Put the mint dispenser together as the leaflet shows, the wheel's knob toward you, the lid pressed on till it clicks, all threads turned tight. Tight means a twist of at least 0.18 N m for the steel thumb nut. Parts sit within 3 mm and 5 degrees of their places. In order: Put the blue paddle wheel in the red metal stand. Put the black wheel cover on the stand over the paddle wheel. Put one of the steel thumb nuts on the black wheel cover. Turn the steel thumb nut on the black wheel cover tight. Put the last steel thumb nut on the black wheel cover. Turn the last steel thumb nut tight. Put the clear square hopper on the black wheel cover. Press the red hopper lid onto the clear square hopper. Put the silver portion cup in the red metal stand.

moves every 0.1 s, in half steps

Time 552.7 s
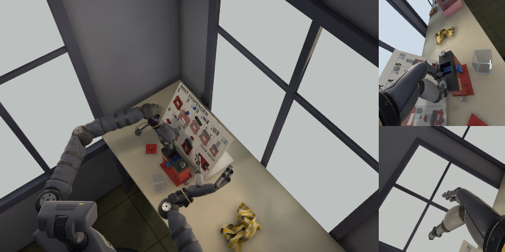C558 R520784391532477592595501468096t515488623i521606624m504606625r487607622l472604602e514805286 L472880463500600500422500562019t515470624i524436625m506437625r490457556l478458551e379846457

L498500496500604500500e609490465
L498500496500586500500t502492498i499505499m500503499
Lt500499500i500501500m500501500
L496500496500490502500t500501500i500498500m500498500
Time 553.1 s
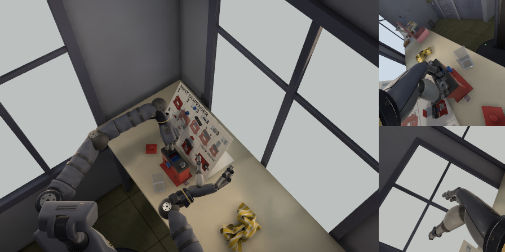C558 R521785391532477592595501468096t515488623i521606624m504606625r487607622l472604602e514805286 L472880462501600499457501590021t514473625i524437626m506437625r490457556l478458551e397844451

L496500500502442502500t500501500i500496500m500496500
L496500502502408502500t501501499i500495500m500495500e399506538
L496500500500396502500t501503499i500495500m500496500r500501501l500501501
L498498498500396500500t501503500r500501502
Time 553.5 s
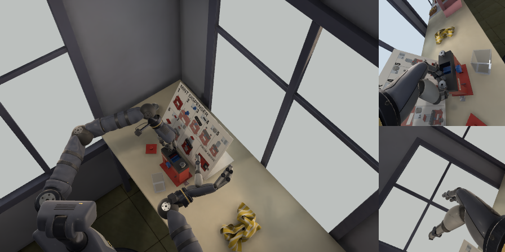C558 R520784391532477592595501468096t515488623i521606624m504606625r487607622l472604602e514805286 L471880463499600500411499546028t514475624i524431625m506432625r490458556l478459551e379845457

L500498498500402498500m500498500r500502506l501502505e429476512
L500498498502408498500r500501504l501501503
L500500500502412498500m500499501r500502504l501501506
L500500500500414498500r500502503
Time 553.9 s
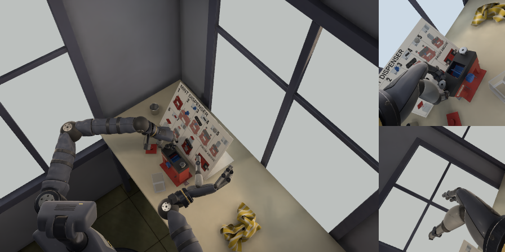C558 R520784391532477592595501468096t515488623i521606624m504606625r487607622l472604602e514805286 L471880462499600500401499487031t515476624i524430625m506430625r490459561l479460556e368839458

L500498500500410500500r500501503e514488497
L502498498500402500500r500500502l500500502e536496495
L502500498500394500500r500500502
L502500500500392500500r500500502
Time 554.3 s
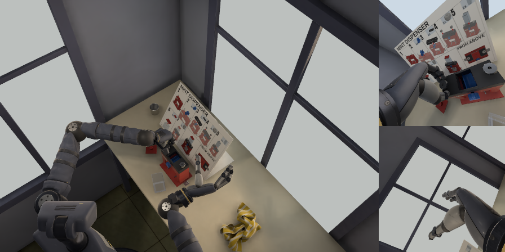C558 R520784391532477592595501468096t515488623i521606624m504606625r487607622l472604602e514805286 L471880462500600499443500418031t515476624i524430625m506430626r490461565l479461560e375837457

L502500500500398500500t500495500i500505500m500506500r500499502
L500498500502426502500t500488500i500512500m500513500r500499501
L500500500500458502500t500488500i500512500
L498500500500482502500t500496499i499501499m500501499r500500499
